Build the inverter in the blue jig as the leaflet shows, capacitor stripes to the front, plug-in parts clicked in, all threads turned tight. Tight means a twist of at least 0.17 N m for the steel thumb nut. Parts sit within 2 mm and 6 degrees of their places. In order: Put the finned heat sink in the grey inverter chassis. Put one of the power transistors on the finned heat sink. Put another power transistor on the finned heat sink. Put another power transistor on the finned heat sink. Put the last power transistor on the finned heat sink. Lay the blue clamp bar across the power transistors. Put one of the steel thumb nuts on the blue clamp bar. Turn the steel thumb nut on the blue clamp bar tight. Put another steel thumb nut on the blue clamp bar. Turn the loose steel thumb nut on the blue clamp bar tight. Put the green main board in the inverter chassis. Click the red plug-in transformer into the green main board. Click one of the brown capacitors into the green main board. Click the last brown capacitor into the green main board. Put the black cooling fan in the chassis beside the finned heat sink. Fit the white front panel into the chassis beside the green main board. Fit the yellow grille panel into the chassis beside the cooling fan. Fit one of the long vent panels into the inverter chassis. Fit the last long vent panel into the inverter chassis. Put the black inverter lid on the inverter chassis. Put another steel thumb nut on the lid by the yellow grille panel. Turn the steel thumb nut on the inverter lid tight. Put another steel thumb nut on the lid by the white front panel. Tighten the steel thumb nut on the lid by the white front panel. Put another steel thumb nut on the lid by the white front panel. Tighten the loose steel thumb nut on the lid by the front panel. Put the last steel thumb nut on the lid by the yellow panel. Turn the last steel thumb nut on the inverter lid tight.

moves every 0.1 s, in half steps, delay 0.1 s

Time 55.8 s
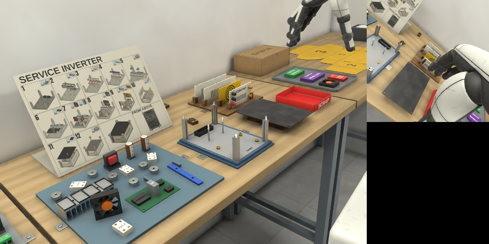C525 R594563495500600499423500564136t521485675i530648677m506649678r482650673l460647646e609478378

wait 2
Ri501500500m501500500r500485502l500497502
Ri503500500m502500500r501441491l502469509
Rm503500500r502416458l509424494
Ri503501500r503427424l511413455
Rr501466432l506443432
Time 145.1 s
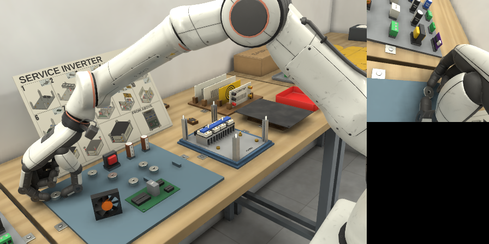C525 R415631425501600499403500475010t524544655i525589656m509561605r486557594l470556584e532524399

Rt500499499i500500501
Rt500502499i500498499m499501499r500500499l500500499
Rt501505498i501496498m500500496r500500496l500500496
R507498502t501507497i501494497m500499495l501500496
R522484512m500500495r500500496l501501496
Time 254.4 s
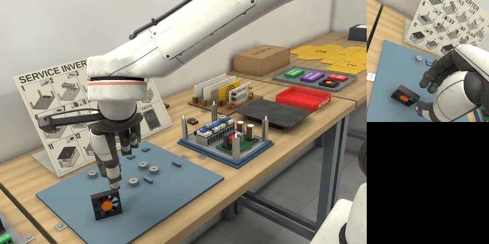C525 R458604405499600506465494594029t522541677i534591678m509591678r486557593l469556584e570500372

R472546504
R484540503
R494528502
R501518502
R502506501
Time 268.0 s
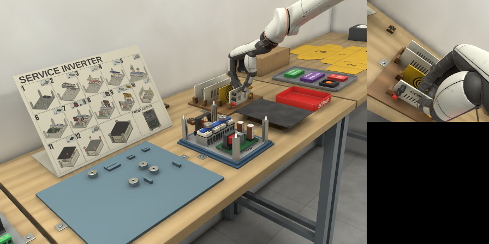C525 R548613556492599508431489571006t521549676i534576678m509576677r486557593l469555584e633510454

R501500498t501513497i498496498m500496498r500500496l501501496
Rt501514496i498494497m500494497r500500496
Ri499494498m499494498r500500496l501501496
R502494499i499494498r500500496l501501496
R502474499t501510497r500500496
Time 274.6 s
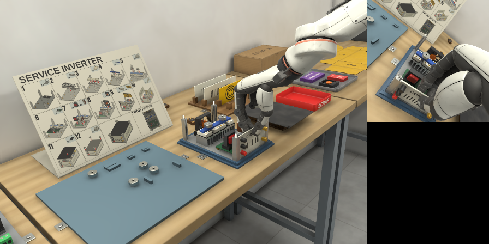C525 R542612466495600505430493571003t522552676i533576678m509576678r486560579l469560572e658498417

Ri500506500m500506500r500500504l501497504
Rt500499500r500498505l500498504
Ri500504500m500504500r500497510l500498506
R501486504r500499506
R503464510m500501500r500500505l502497505
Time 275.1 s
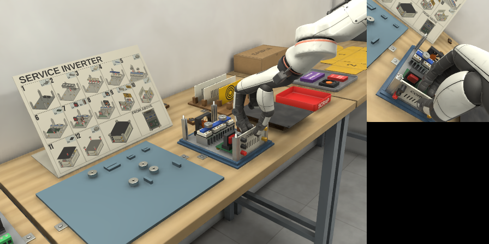C525 R542612466495600505430493571013t521549676i533583678m509583678r486558585l469557577e658498417

R505450532r500500503l502498504
R508454564501500502500r500499504l501498504
R510464593r500500503
R512474607r500500502l500500502
R512480615l500501502
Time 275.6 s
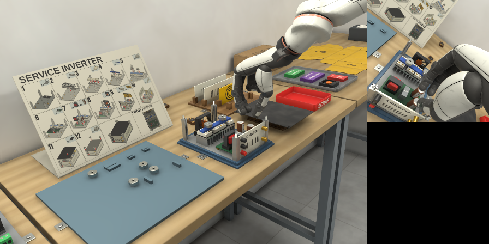C525 R543601479494600505430493571014t522549676i533584678m509584678r486557592l470554583e660498416

R512486615502500501500
R515490616504502501500
R515494616
R515496616504500501500
R515500616
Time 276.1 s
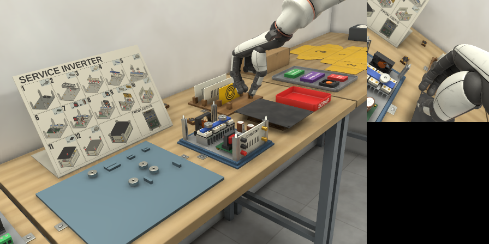C525 R546598510494600504430493571014t521549676i533584678m509584678r486558593l469555585e650498424

R513500617505502503500
R513502617
R515504616
R514506615504500501500
R514506613
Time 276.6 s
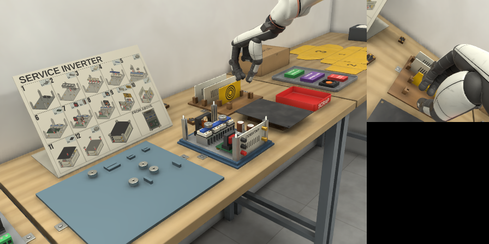C525 R549599542493600505431491571014t521549676i533584678m509584678r486558593l469555585e640503441

R512506607
R510508593505500503500
R508508571
R505506546
R501504527
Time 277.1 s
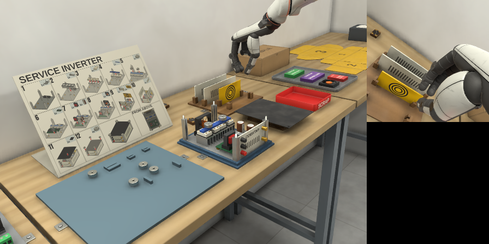C525 R552601570492599507430489571014t521549676i533584678m509584678r486558593l469555585e634512459

R501502510
R501500502
hold
hold
hold
hold
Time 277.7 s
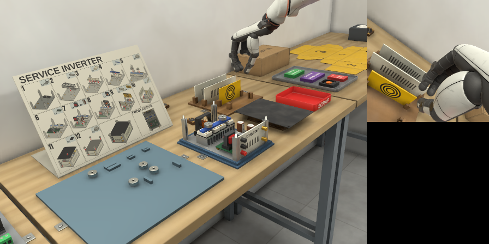C525 R552602574492599508431488571014t521549676i533584678m509584678r486558593l469555585e633514461

hold
R501498496
hold
R501498496
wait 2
R482518495t500499500i500501500m500501500
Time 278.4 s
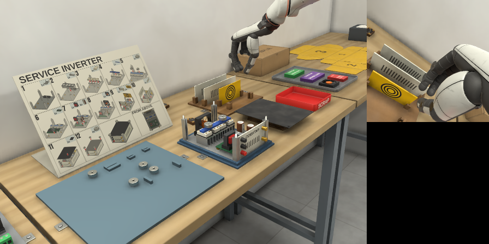C525 R552602573492599508431488571014t521549676i533584678m509584678r486558593l469555585e633513461

R466538491
R468546490
R481540493
R493528496
R499518498
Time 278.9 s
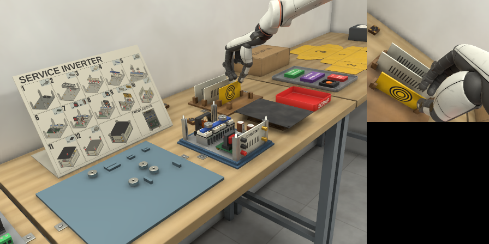C525 R546611572492599508430489571016t521548676i533585678m509585678r486558593l469555585e629516463

R502508499
R504502499500502500500
hold
hold
Rt500501500i500498500m500498500
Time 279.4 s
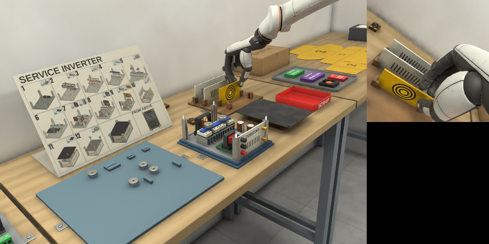C525 R546613572492599508431489572016t521548676i533585678m509585678r486558593l469555585e629517464

Rt500504500i500496500m500496500
Rm500496500
Ri500496500m500495500
Rt500503500i500496500m500495500
Rt500503500i500496500m500495500
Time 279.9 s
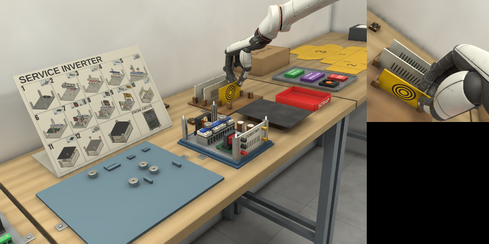C525 R546613572492599508431489572007t522552676i533580678m509580678r486558593l469555585e629517464

Ri500495500m500495500
Rt500503500i500495500m500496500
Rt500502499i500499499m500498499l501500499
Rt501512496i499496498m499495497r500500497l501501497
Rt502521492i498493496m499492495r500500496l501501496
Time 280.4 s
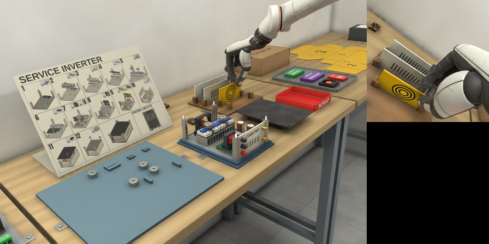C525 R546613572492599508431489572000t522554676i534575678m509575678r486558593l470555585e629517464

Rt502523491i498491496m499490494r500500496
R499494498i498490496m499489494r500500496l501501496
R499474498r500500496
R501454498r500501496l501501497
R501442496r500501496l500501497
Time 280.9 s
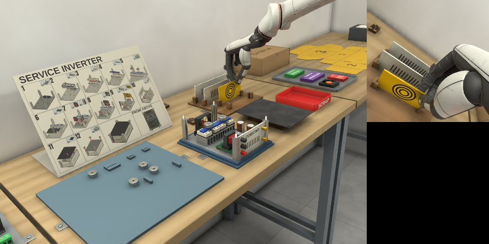C525 R546610572492599508431489572000t522556675i534575677m509575677r486558587l470557579e629516463

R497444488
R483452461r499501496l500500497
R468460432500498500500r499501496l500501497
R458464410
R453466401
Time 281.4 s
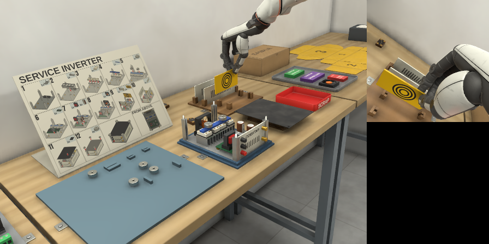C525 R541597562492599509431488571000t522556675i534575677m509575677r486559581l469559574e631511456

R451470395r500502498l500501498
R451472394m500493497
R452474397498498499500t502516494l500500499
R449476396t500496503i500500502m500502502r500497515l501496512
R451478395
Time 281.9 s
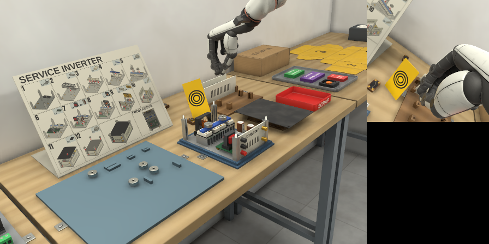C525 R527590534492599509430488571000t522561674i534573676m509572676r486561579l469559572e633505441

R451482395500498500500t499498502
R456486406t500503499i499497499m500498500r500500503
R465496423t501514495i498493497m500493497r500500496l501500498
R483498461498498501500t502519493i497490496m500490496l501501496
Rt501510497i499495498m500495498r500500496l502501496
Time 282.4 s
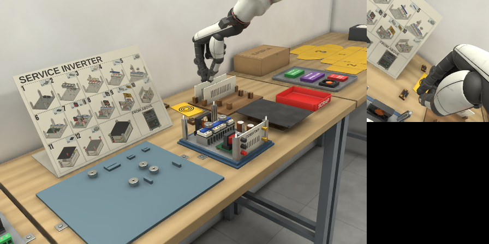C525 R515587509492599510430488570000t521560676i533572678m509572677r486557592l470556583e634502432

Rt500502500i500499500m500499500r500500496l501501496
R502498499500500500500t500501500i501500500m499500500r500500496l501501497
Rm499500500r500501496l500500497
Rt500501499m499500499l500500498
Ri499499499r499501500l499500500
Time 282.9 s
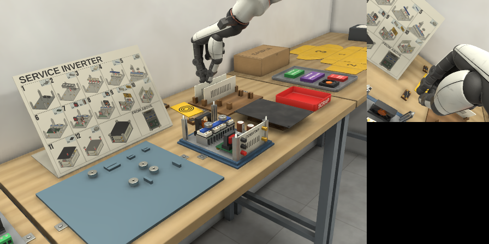C525 R515587509492599510430488570000t522559676i534573678m508572678r486558586l470557577e634502431

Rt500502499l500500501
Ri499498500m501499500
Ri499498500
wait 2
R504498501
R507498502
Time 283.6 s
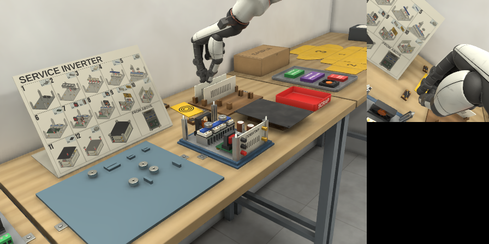C525 R515587509492599509430488570000t521559676i533573678m509573678r485558586l469557578e634502431

hold
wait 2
Rt500502500i500501500
Rt500489503i502514503m499496496
Rt500470505i500538505m497482470r500500502l501500501
Rt497445503i493559502m498483446r500500503l501500502
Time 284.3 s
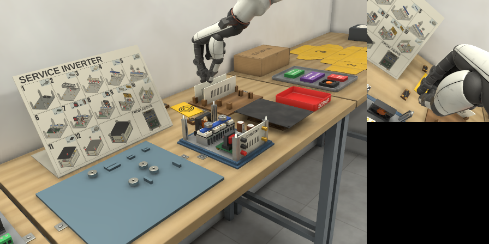C525 R516587510492599509430488570000t522557677i534576679m509572677r485558586l469557578e634502431

Rt501448499i489557496m500494440r501498505l501498504
Rt501460496i490537494m502506459r500498505l501498504
Rt501474495i493518495r500499504l500498504
Rm501503494l500500502
Ri498503499r500501502l500501502
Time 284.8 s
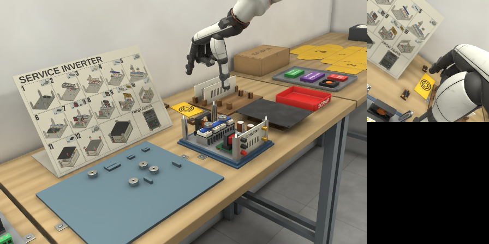C525 R516587510492599509430488570090t522492677i523646677m508560607r486556592l470555583e634502431

hold
R502492499
R502480499e500482500
R502464499e500464500
R502454499e500456500
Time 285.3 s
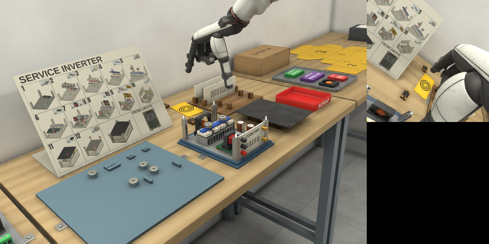C525 R516585510492599509430488570099t521484675i521648676m509561606r486557594l470556585e634501431

R504460499e500458500
R504472499e500470500
hold
hold
hold
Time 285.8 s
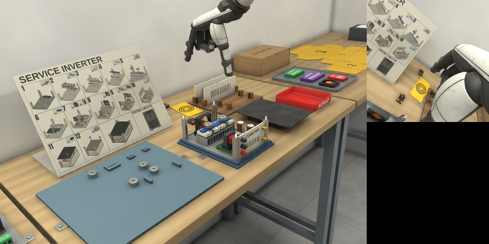C525 R516577509492599509430488570099t521484675i521648676m509561606r486557594l470556585e634492431

hold
hold
B502499500
B509496500
B522491500
B536486500
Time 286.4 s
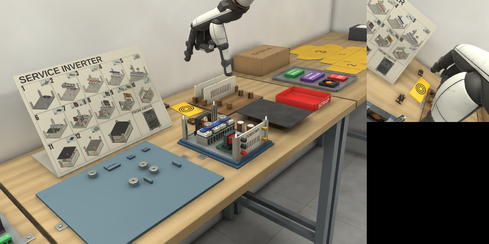C525 R515576510492599510430488570099t521484675i521648676m509561606r486557594l470556585e633492433

B547481500
B552478500
B553478500
B551479500
B544482499
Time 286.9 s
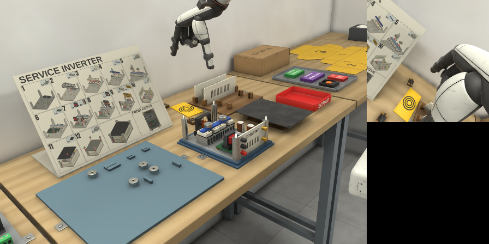C525 R502577535492599510430488570099t521484675i521648676m509561606r486557594l470556585e620492457

B535486499
B523491500
hold
hold
hold
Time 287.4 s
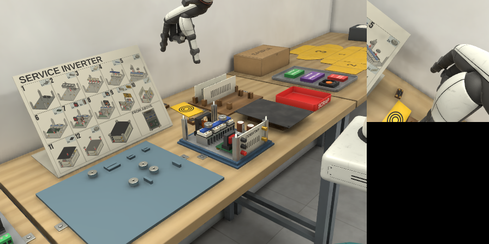C525 R494577551492599509430488570099t521484675i521649676m509561606r486557594l470556585e612492472

hold
hold
hold
hold
hold
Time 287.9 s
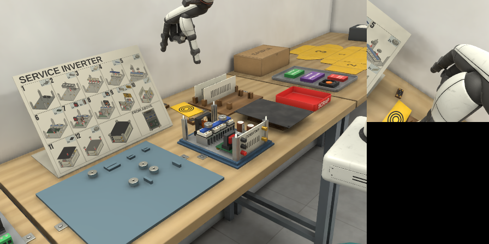C525 R494577550492599509430488570099t521484675i521649676m509561606r486557594l470556585e612492472

R502490501498486499500t500511502i500495502
R501484502496470495500t500517502i500489502
R499482504496464495500t500516501i500489502
R499486502494460495500t500511500i500491500
R499488504494458493500t500510500i500497498
